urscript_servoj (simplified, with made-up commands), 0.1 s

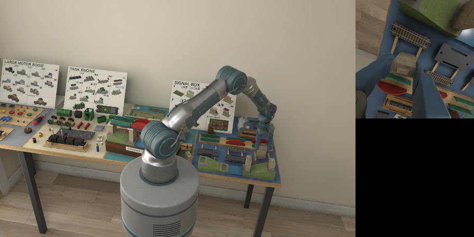R joints 68 58 75 0 47 -52, 283 -619 79, 0 0 -100, 27 96 0, 48. Torso joints 248. Base. Camera -990 198 1102, 83 -22 -52, -23 -97 5
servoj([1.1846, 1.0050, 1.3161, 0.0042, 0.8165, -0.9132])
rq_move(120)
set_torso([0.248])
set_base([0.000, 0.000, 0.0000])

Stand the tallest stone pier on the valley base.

servoj([1.1851, 1.0050, 1.3178, 0.0035, 0.8161, -0.9132])
rq_move(233)
